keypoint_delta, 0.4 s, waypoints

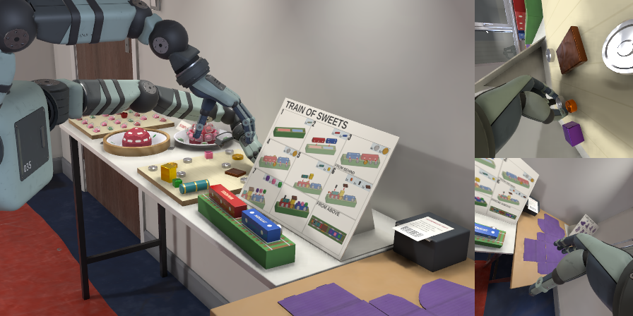R -24 357 1164, 0 100 0, 99 0 -13, 81, tips 13 -10 103, 18 89 104, 3 90 105, -11 90 102. L 87 656 1800, 62 78 4, -8 1 100, 13, tips 13 -22 105, 13 -58 105, 6 -37 59, -8 -34 53. Base. Camera 685, 0 33 95, 100 -1 0

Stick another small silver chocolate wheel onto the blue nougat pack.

R499500500 L476459470487510492486511518t501494499i501504499m500500499r500499498 B500500500
